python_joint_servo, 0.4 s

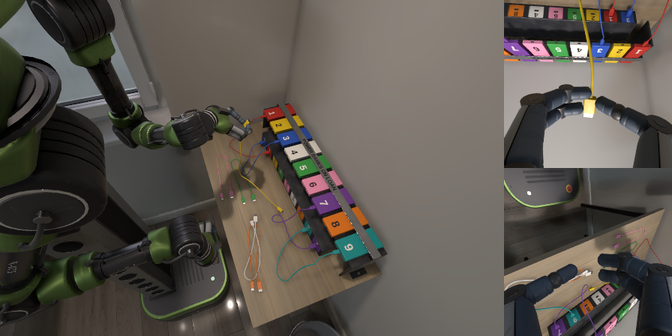R joints -3 -46 135 -8 -79 -78, 230 -157 120, 24 53 -81, -1 84 55, 25, tips 0 -22 129, 12 20 130, -12 20 131. L joints -52 -9 134 -77 -111 -58, 433 88 337, 82 7 -57, -2 100 10, 9, tips 0 18 128, 12 -4 131, -12 -12 130. Torso joints 728. Base. Camera 254 -455 910, 20 54 -82, 94 -33 1
right.servo_j([-0.045, -0.809, 2.363, -0.144, -1.371, -1.368])
right.gripper.move(0.025)
right.move_thumb(0.000, -0.022, 0.129)
right.move_index(0.012, 0.020, 0.130)
right.move_middle(-0.012, 0.020, 0.131)
left.servo_j([-0.907, -0.166, 2.341, -1.343, -1.931, -1.019])
left.gripper.move(0.009)
left.move_thumb(0.000, 0.018, 0.128)
left.move_index(0.012, -0.004, 0.131)
left.move_middle(-0.012, -0.012, 0.130)
torso.move(0.728)
base.move(0.000, 0.000, 0.000)

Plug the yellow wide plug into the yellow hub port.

left.servo_j([-0.777, -0.110, 2.222, -1.123, -1.936, -1.089])
left.gripper.move(0.000)
left.move_thumb(0.000, 0.016, 0.128)
left.move_index(0.012, -0.001, 0.129)
left.move_middle(-0.012, -0.011, 0.129)
